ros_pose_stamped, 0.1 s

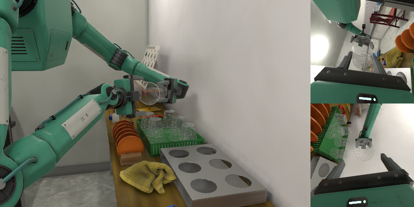R 390 45 273, 57 81 -13, -6 20 98, 110. L 475 175 259, -57 -81 10, -6 -8 -99, 59. Base. Camera 347 -817 452, 11 97 -23, 99 -11 0
right_pose: {position: {x: 0.3896, y: 0.0453, z: 0.2726}, orientation: {x: 0.169, y: 0.734, z: 0.609, w: 0.249}}
right_gripper: {position: 0.1100}
left_pose: {position: {x: 0.4747, y: 0.1753, z: 0.2587}, orientation: {x: -0.202, y: -0.638, z: 0.708, w: 0.224}}
left_gripper: {position: 0.0590}
base: {forward: 0.0000, left: 0.0000, turn_left: 0.000}

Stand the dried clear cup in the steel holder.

right_pose: {position: {x: 0.3888, y: 0.0474, z: 0.2765}, orientation: {x: 0.172, y: 0.722, z: 0.621, w: 0.254}}
left_pose: {position: {x: 0.4755, y: 0.1751, z: 0.2588}, orientation: {x: -0.202, y: -0.639, z: 0.708, w: 0.224}}
left_gripper: {position: 0.0569}
base: {forward: 0.0001, left: 0.0001, turn_left: 0.000}
